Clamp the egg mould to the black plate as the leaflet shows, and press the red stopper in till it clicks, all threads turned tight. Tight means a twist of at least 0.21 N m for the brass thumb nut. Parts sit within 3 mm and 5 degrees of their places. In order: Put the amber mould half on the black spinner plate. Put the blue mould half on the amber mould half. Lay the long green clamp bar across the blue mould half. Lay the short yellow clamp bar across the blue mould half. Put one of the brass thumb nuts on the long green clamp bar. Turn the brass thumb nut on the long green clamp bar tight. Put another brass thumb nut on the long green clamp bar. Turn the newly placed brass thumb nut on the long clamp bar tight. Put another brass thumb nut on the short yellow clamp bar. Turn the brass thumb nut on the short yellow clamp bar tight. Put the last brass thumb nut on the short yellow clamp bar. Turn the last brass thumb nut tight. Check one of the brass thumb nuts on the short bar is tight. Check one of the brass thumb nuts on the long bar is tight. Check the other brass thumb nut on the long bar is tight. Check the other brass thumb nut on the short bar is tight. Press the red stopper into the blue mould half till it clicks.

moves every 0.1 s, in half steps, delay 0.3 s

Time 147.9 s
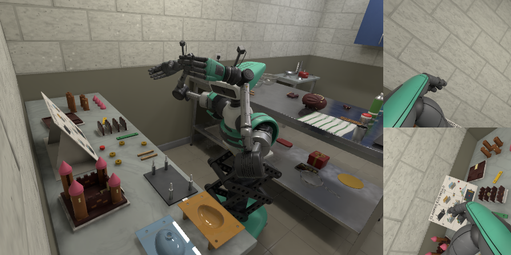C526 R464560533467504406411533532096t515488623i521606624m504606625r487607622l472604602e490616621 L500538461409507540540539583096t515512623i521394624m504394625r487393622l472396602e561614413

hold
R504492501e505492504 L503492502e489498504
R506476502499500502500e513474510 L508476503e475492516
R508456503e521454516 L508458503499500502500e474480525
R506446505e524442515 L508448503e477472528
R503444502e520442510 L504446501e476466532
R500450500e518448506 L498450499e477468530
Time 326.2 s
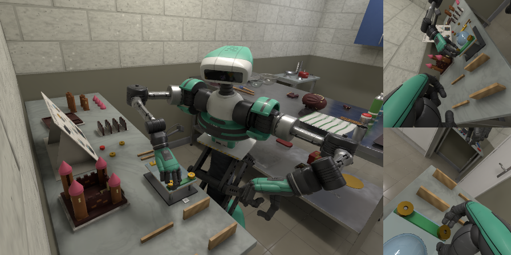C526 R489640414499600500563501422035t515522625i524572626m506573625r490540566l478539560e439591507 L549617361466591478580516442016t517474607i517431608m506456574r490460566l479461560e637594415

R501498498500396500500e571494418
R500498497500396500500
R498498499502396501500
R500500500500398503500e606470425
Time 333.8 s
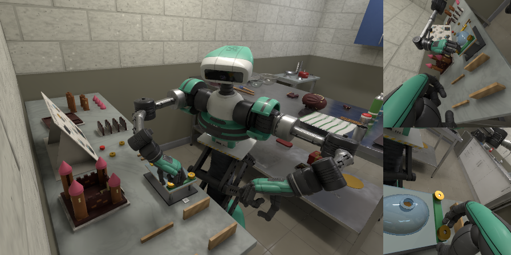C526 R489640413501600500600499506036t515521624i524572625m507572625r490541566l478539559e453598489 L550617360466591478580516442016t517474607i517431608m506456574r490460566l479461560e637594415

R499500502500506500500t500509500i500491500m500490500
R500498503500508500500t500511500i500489500m500488500
R500498503500508500500t500510500i500494500m500501500
R496500502500514500500t500501499i500500499m499498498
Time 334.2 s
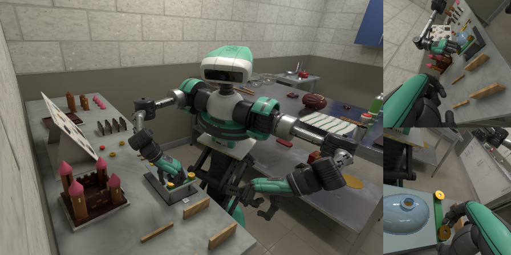C526 R489640413500600500600500506035t515522624i524572625m507572625r490541566l478539559e452598489 L549617360466591478580516442016t517474607i517431608m506456574r490460566l479461560e637594415

R497500500500526500500t501507497i499497498m499495497r500500498l501500498
R499500502500558500500t502508497i499495498m499492497r500500497e461494546
R499500502499592502500t502509498i499494499l501500497
R499500504499604502500t502510498i499493499m500493498r500500497
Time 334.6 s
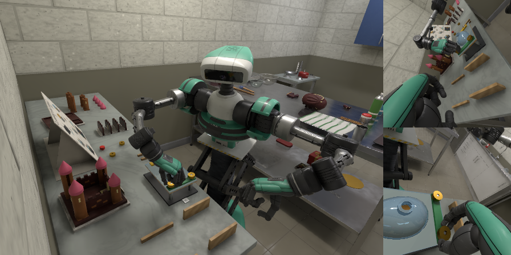C526 R489640414500600500600500498024t514528625i524567626m507568626r490541566l478539559e451599491 L550617360466591478580517442016t517474607i517431608m506456574r490460566l479461560e637594415

R500500503498602499500t501513496i498492498m500492497r500500497l501500498e463464560
R499500502498596499500l500500498
R499500502500592500500r500500497l500500498
R500500503500590500500i499492498l500500498
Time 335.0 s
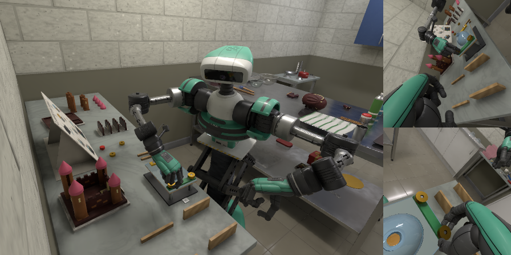C526 R489640414499600500583501444023t515529624i524567625m506567625r490541563l479539556e442596503 L549617361466591478580517442016t517474607i517431608m506456574r490460566l479461560e637594415

R500500500499592502500r500501497l500501498
R500500500499596502500l500501498
R500500500499602502500
R501500498499608502500m500492498r500501498l500501499
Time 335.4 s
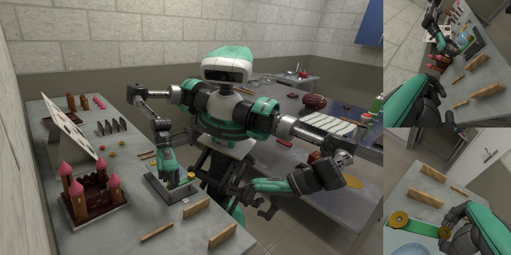C526 R490640414501600500528500404022t515529623i524567625m506567625r490540559l479539554e439586509 L549617360466591478580516442016t517474607i517431608m506456574r490460566l479461560e637594414

R501498498500610503500
R500498497502612501500e567490423
R500498497499612502500
R501498498499610502500e576504432
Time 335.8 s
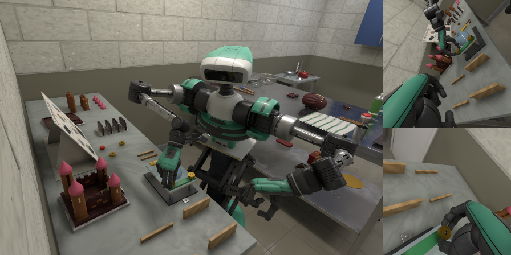C526 R490640414501600500455500411022t515529623i524566625m506566625r490541557l478540552e445582500 L549617361466591478580516442016t517474607i517431608m506456574r490460566l479461560e637594414

R500498497500610500500e585486439
R501498496500606500500
R502496497499592502500
R501496498500570500500t505515496i499495498m500493497r499501500l500501499e546518472
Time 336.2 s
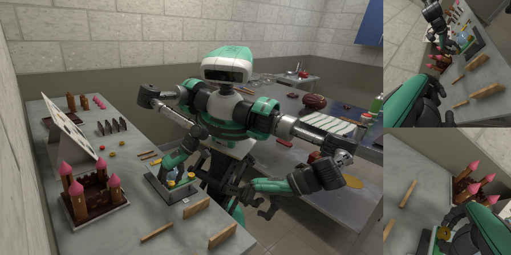C526 R491640413501600499404500473022t514528623i524565625m506565625r490542556l478541551e460582484 L549617361466591478580516442016t517474607i517431608m506456574r490460566l479461560e637594414

R501496498500540500500
R501496498
Rt507514497
hold
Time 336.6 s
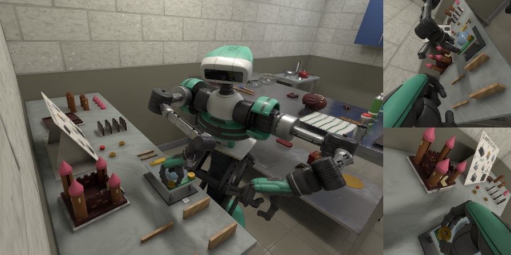C526 R491640413500600500408500539022t512528623i524565625m506567626r490542556l478541551e473583476 L549617361466591478580516442016t517474607i517431608m506456574r490460566l479461560e637593415

Rt506510498i499495499m500493498
R501498498501498498500t502503499i500498499m500497499
R501500498501494498500t500499500i500501500m500501500
R501500498498490499500t500499500i500501500m500501500
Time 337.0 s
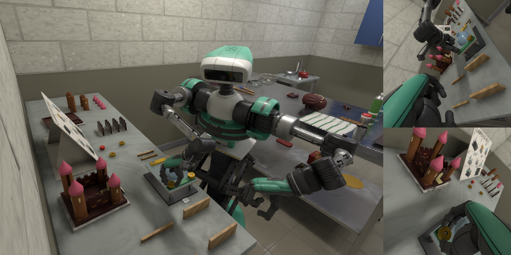C526 R491640413500600500410500544022t511529623i524565625m507567626r489543556l478542551e475583475 L549617361466591478580516442016t517474607i517431608m506456574r490460566l479461560e637594415

R500502500498484499500t500498500i500502500m500502500
R502502501500462500500t500497500i500502500m500502500e472502514
R502502501502438501500t500496500i500503500m500503500
R502502501501428498500e458474529
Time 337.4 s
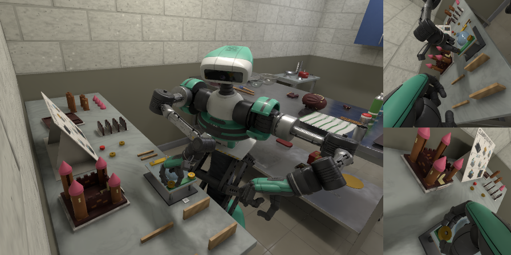C526 R491640413500600500408500539026t511528623i524567625m507570626r489543556l478542551e474583475 L549617361466591478580516442016t517474607i517431608m506456574r490460566l479461560e637594415

R500502503501426498500t501498500m500502499r500499501l500499501
R499500504501426498500t502498500i500501500m500500499r500498504l501497503
R500500503500432500500t503498500i500502500r500499503l500499504
R499498502500458500500t503498501r500499507l501498504
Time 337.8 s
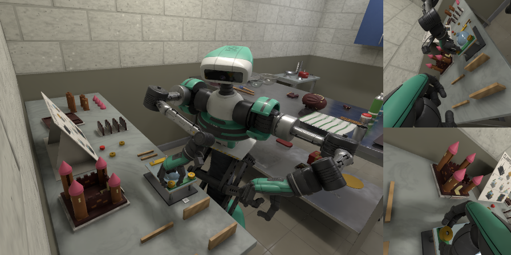C526 R491641413500600500400500495032t511524623i524570625m507573626r489543556l478542551e467581480 L549617360466591478580517442016t517474607i517431608m506456574r490460566l479461560e637594415

R499500502500484500500l501499505
hold
Rr500500502l500501503
R500498500500502500500t500503500i499498500m500497500r500500502l500500502
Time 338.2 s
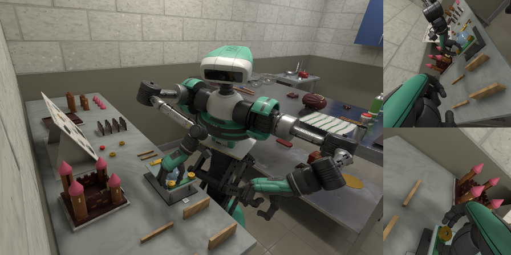C526 R491641413500600500410500456036t514522624i524572625m507573625r490541562l478539555e458578487 L549617361466591478580516442016t517474607i517431608m506456574r490460566l479461560e637594415

R502498501t500509500i499493500m500492500
R502498501500502500500t500512500i500489500m500488500
R503498500500504500500t500511500i500489500m500489500
Rt501507498i500499500m499496498
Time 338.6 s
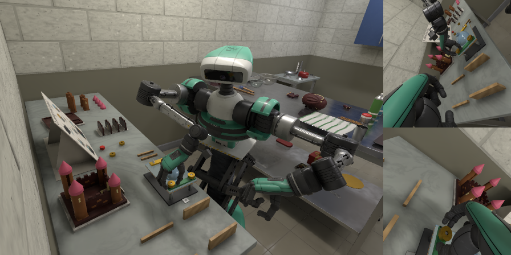C526 R491641413500600500410500456033t515523624i524571625m507571625r490540566l478539559e458578487 L549617361466591478580516442016t517474607i517431608m506456574r490460566l479461560e637594415

Rt503524490i498493496m499488493r500500497l501501498
R503500502500502500500t506539480i497485493m499481489
R502498501500506500500t506541478i497481492m499478488r500500497l501501497
R500498500500508500500t506540479i497479492m498475488r500500497l501500497
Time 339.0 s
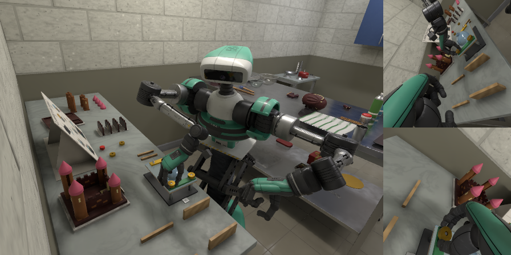C526 R491640413500600500409500458023t514528625i524565626m506567626r490540566l478539560e458578487 L549617361466591478580516442016t517474607i517431608m506456574r490460566l479461560e637594414

R500498500500512500500l501500498
R500496500500518500500r500500497l500500498
R498496499500524500500m506479490r500501497l500500498
R500498497498530499500
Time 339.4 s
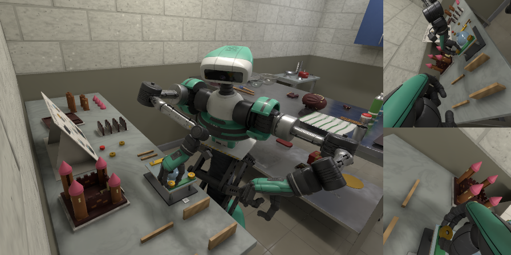C526 R491641413500600500408500462019t514531623i524565625m501566625r490541562l479540556e459579486 L549617360466591478580516443016t517474607i517431608m506456574r490460566l479461560e637594415

R500496497498534499500t506540479i497479492r500501497l500501498
R502498494500534500500
R502498491499534502500e530500480
R500496493499536502500t510541478r500501498l500501498e528500483
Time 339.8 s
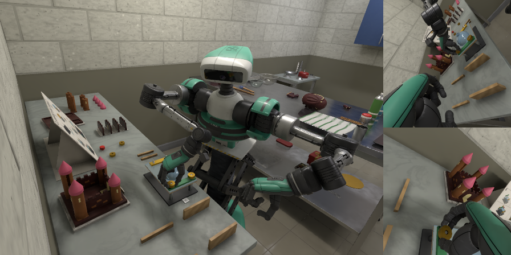C526 R491641413501600500402501480020t514530624i524565624m507566625r490541559l479540554e462580483 L549617361466591478580516442016t517474607i517431608m506456574r490460566l479461560e637594414

R499496494500536500500
R501496496498534499500t515541479i496482493r500501499
R500496497498522499500
Rt518541479m495474488
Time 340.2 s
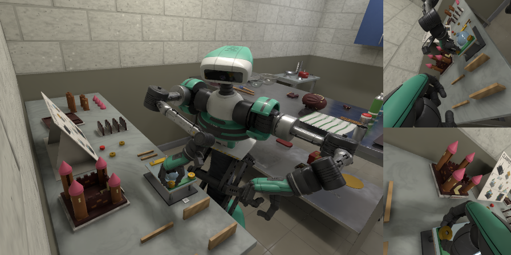C526 R491641413500600500400500506019t507531623i525562624m509567625r490542556l478541551e467581479 L549617361466591478580516442016t517474607i517431608m506456574r490460566l479461560e637594414

Rt520541478
hold
Rt515533486i497487495m502480491
Rt504512497i499495499m503493498
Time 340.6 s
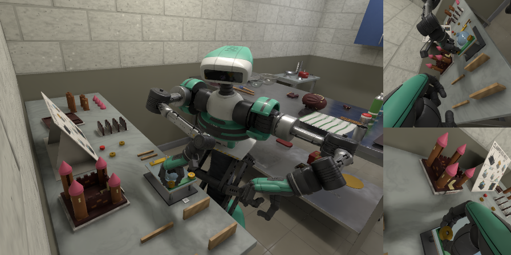C526 R491641412500600500402500519018t506531623i525561624m505568626r490543556l478542551e470583477 L549617361466591478580516442016t517474607i517431608m506456574r490460566l479461560e637594414

Rt497500500i500499500m503502501
Rt497499499i500500499m501502500
Rt499499499i500501499m500503499
R501498498t500499499i500502499m500502499
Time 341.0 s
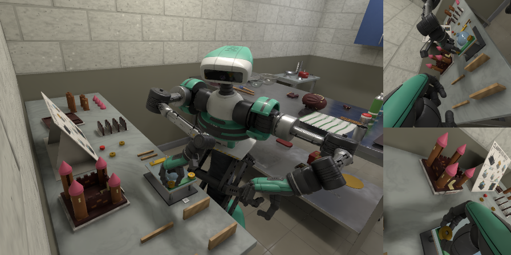C526 R491641413501600500402500519020t509530624i525563625m504567626r490543556l478542551e470583477 L549617361466591478580516442016t517474607i517431608m506456574r490460566l479461560e637594414

Rt502494500i500506501m500505500r500499501l500499501
Rt505489501i499511501m501509500r500497503
Rt506491501i499509501m502507500r500498506l501498505
Rt505495501m502502500l501499504
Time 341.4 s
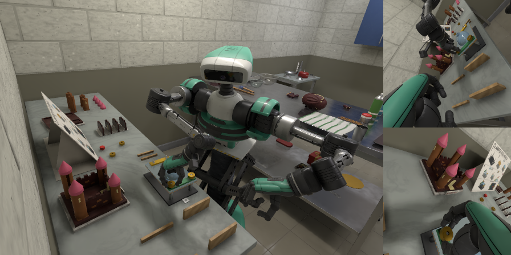C526 R491641412501600500402501519025t506528623i526565624m504571625r490542556l478542551e470583477 L549617361466591478580516443016t517474607i517431608m506456574r490460566l479461560e637594414

Rt504499501m501498500
Rm500497500r500500502l500500502
Ri499501500r500500502
Rm500499500r500500502l500500502
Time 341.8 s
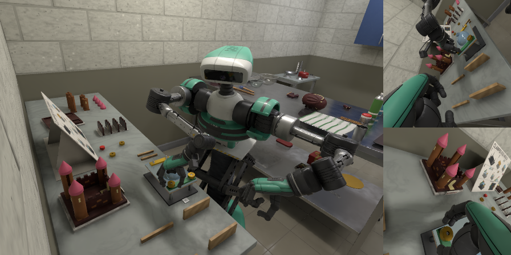C526 R491641412501600500402501519043t513518624i525574625m506578626r490540562l478540555e470583477 L549617361466591478580516442016t517474607i517431608m506456574r490460566l479461560e637594414

Rr500500502
Rt500503500i500498501m500497500r500500503l501500503
R500500503499498502500t501504499i500499500m500498499r500500502
R500500503499494502500t501510499i500496500m500495499r500500499l501500500
R500498503500490500500t500502500i500498500m500499500r499500500l500499500
R500498503502482501500t500506499i500496499m500497499r500500499l500500499
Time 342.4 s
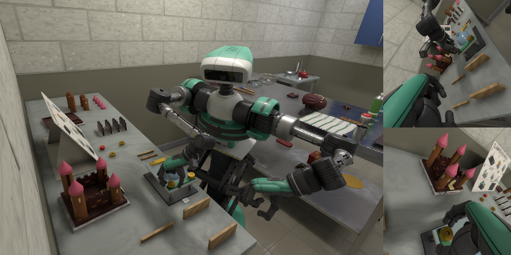C526 R491641412501600500402501519040t515519625i524574626m506574626r490540566l479539559e470583477 L549617361466591478580516442016t517474607i517431608m506456574r490460566l479461560e637594414

R500500503502454501500t500496500i500501500m500501500r500500501l500500501e476470522
R499502504500432500500i500501500
R499500504500450500500
hold
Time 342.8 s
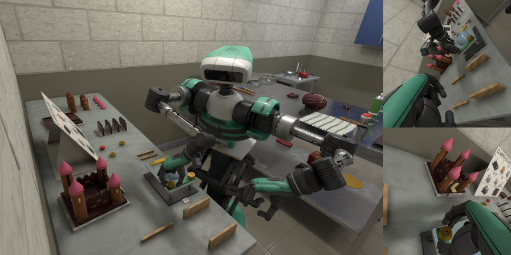C526 R491641412500600500400500507030t515526624i524571625m506571624r490540565l479539559e469582478 L549617361466591478580516442016t517474607i517431608m506456574r490460566l479461560e637594414

hold
R502500501501500498500
hold
R499498502500500500500
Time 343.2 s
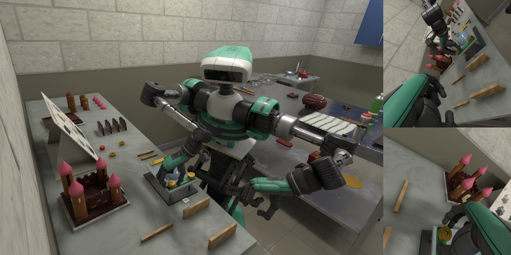C526 R491641413499600500403499478035t515522624i524572625m506572625r490540566l479539560e463578483 L549617361466591478580516442016t517474607i517431608m506456574r490460566l479461560e637594414

R500498500
hold
Rt500505500i500495500m500495500
R502500501500502500500t500510500i500489500m500490500
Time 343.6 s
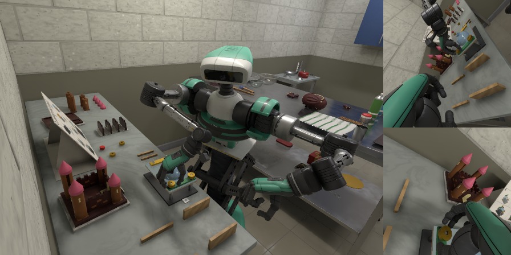C526 R491641413500600500403500477036t515522624i524572625m506572625r490540566l479539560e463578483 L549617361466591478580516442016t517474607i517431608m506456574r490460566l479461560e637594414

Rt500511500i500489500m500489500
R502498501500502500500t500509500i500495500m500502500
R503498502500502500500t501509497i499496498m500495497r500500499l500500499
R503500502500502500500t502526490i498488495m500486493r500500497l500500497
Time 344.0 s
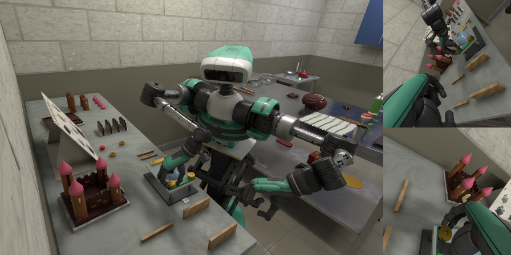C526 R491641413500600500402500478024t515528624i524566626m506568626r490540566l479539560e463578483 L549617361466591478580516442016t517474607i517431608m506456574r490460566l479461560e637594414

R502500501500504500500t503529488i497484494m499482493l501500497
R500498500500506500500t503528488i497483494m499482493r500500497
R500498500500508500500t503528488r500500497l501501498e508496496
R502498501500514500500t504531486i497482493m500482492l501500498e513496492
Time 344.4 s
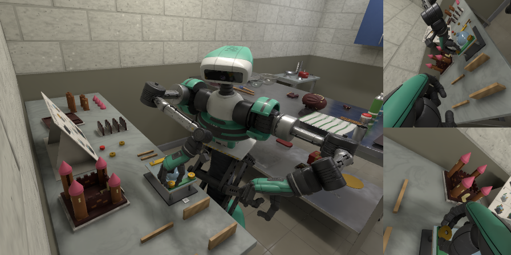C526 R491641413500600500402500480021t516530624i524565625m506568625r490540564l479539558e463578483 L549617360466591478580516442016t517474607i517431608m506456574r490460566l479461560e637594414

R502498501500522500500t505535483i497480493m500480491r500500497l500500498
R501498498500528500500t506538481i497478492m500478490r500500497l500500498
R501498498500532500500i497479492l500500498
R501496498497534500500t508538480r500501497l500501498e518524483
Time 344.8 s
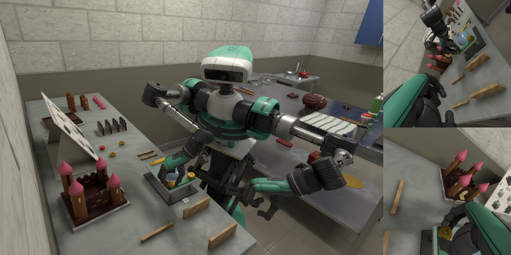C526 R491641413500600500401500488020t514531624i524565625m505567625r490540561l479540555e465577482 L549617361466591478580516442016t517474607i517431608m506456574r490460566l479461560e637593415

R501496498497534500500t510538480l500501498
R501498498500536500500
R500496500500536500500t514537480i496482492m498476488r500501499l500501499
R502496501500536500500
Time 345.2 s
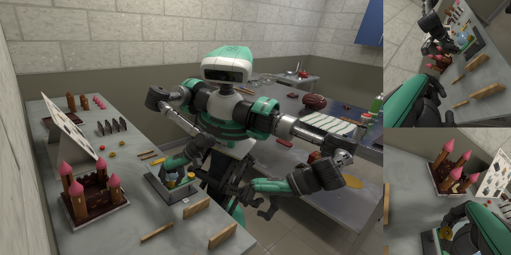C526 R491641412500600500401500512019t509531623i524563625m507568625r490540558l479540552e469581479 L549617361466591478580516442016t517474607i517431608m506456574r490460566l479461560e637593415

R502496501500530500500t517537481r499502499e522498491
R500494503500516500500
Rt518537480m502476489
hold
